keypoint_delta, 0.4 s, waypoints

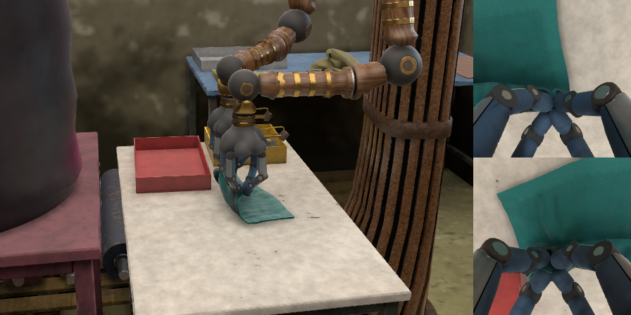R -9 707 1825, 0 100 0, -56 0 -83, 11, tips 0 -17 174, 14 -2 172, -1 13 172, -13 0 172. L 25 707 1653, 0 100 0, 83 0 -56, 8, tips 0 16 174, 13 1 173, -3 -13 173, -8 0 170. Base. Camera 808, 0 35 94, 100 -1 0

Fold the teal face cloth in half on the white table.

R507494500493499490506499508t500520486i472502479m501472479r528500479 L506493500493500505507500496t500480486i470499477m503530477r524500482 B500500500
